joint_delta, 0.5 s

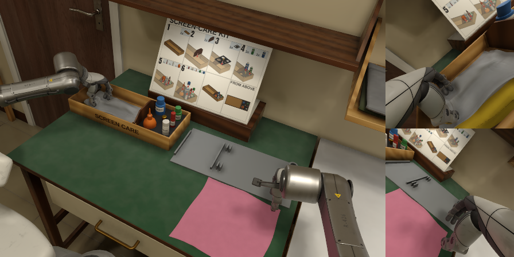R joints 88 106 -95 101 -80 43 -171, 558 -489 81, 1 0 -100, 100 6 1, 40, tips 14 22 134, 26 78 135, 7 79 135, -11 44 71. L joints 63 56 -52 95 57 -67 40, 773 263 26, 3 0 -100, -98 19 -3, 47, tips 13 -19 134, 25 -83 135, 7 -81 135, -11 -43 71. Torso joints 501. Base. Camera -63 -428 800, 72 24 -65, 39 -92 9

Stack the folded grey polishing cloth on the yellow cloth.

R500500500500500500500499t500500500i500501500m500500500r500500500 L494507502514498499506515t498511500i500496500m500494500r501500500 B500500500
